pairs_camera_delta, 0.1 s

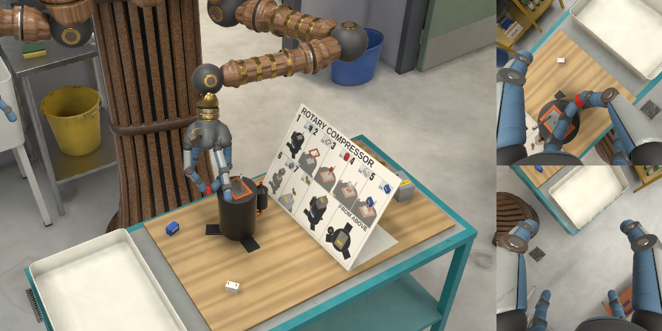R -676 -77 1504, 20 86 47, -80 41 -43, 195, tips 0 -110 179, 109 0 179, 0 109 179, -109 0 179. L -107 53 1675, -1 97 23, -88 10 -47, 13, tips 0 15 178, 118 0 176, 0 -17 178, -129 0 171. Base. Camera 1359, -1 -76 -65

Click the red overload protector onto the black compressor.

R: position x=+0 y=+1 z=+0 rotation rx=+0.0 ry=-0.1 rz=+0.1 | L: position x=+33 y=-15 z=+11 rotation rx=+15.1 ry=-1.6 rz=-1.4 grip=-12 thumb thumb_x=+0 thumb_y=-13 thumb_z=-8 index index_x=-3 index_y=+0 index_z=+1 middle middle_x=+0 middle_y=+20 middle_z=-12 ring ring_x=+0 ring_y=+0 ring_z=+0 | base forward=+0 left=+0 turn_left=+0.0
